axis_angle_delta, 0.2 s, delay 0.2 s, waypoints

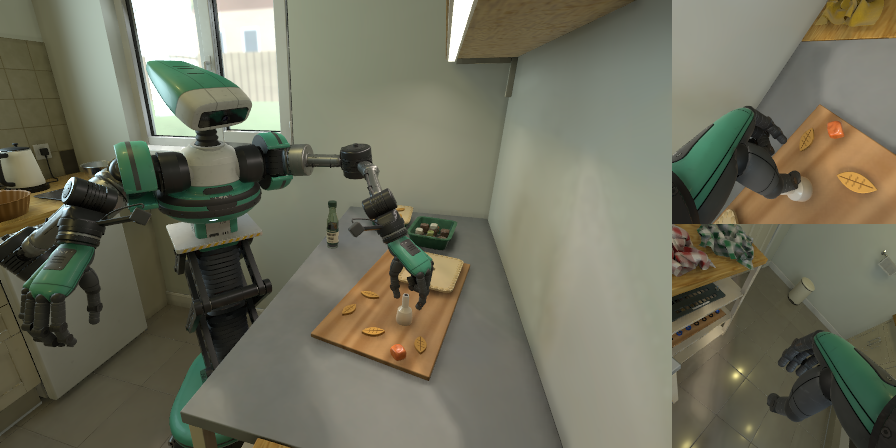R 520 -349 177, 0 -1 -100, 78 -63 1, 40, tips 15 19 124, 21 74 125, 4 74 126, -12 75 122, -27 77 109. L 683 243 108, -1 0 -100, -98 -21 1, 27, tips 14 -18 124, 15 -75 126, 6 -44 74, -10 -40 66, -21 -39 60. Base. Camera 1139 -245 540, -78 51 -36, 55 84 0

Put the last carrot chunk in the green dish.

right position: 0.0 0.0 0.0; rotation: 0.98 0.02 0.19 0.1; gripper: 4.0; thumb: 0.0 -0.1 0.0; index: 0.0 0.0 0.1; middle: 0.0 0.0 0.0; ring: 0.0 0.0 0.0; little: 0.0 0.0 0.0
left position: 2.7 -3.5 -0.9; rotation: -0.01 -0.05 -1.00 9.0; gripper: 2.6; thumb: 0.0 -0.1 0.1; index: 0.0 0.0 0.0; middle: 0.0 0.0 0.0; little: 0.0 0.0 -0.1
base: 0.0 0.0 0.0
